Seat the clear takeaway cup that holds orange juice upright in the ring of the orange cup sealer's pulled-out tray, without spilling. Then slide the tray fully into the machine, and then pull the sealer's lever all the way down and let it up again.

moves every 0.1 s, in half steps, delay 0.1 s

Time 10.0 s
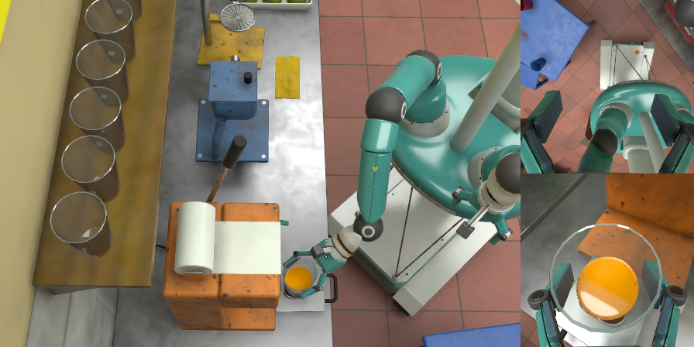C564 R524875355427555459451500587077e574801437 L613796364500600500433500574096e672767394

hold
hold
R502498501500500500519
hold
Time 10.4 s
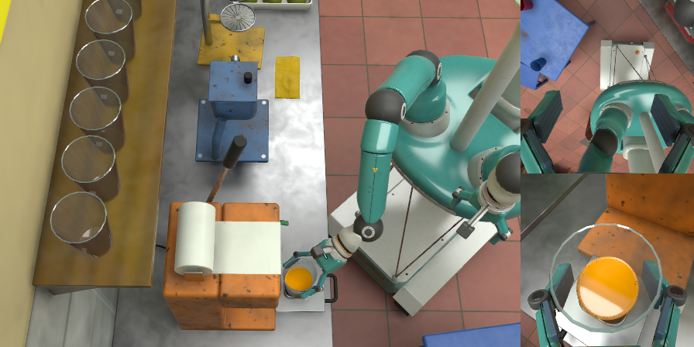C564 R525876355427554459451500587077e574801437 L613796364500600500433500574096e672767394

hold
hold
hold
hold
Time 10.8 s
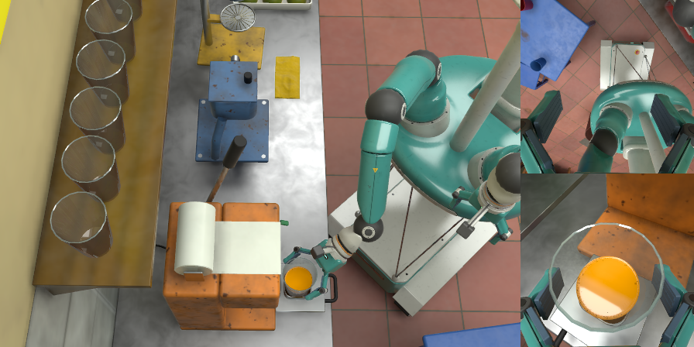C564 R525876355427554459451500587096e574801436 L613796364500600500433500574096e672767394

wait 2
R510496507
R523496513
R541494524
R559494533500500500460
